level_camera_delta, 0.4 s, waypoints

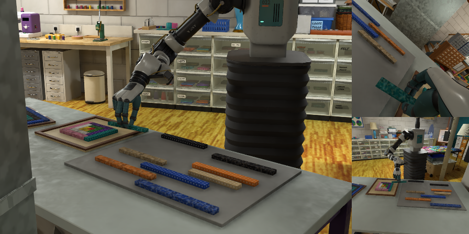R -158 420 1414, -9 98 -15, -52 -17 -83, 18, tips 15 30 124, 23 63 125, 7 63 125, -10 43 57, -21 42 52. Base. Camera 1316, 0 27 96, 100 0 0

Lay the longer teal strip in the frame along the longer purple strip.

R502498501500500500485t501507498i499497499m500497499r500500500l500500500 B469456433
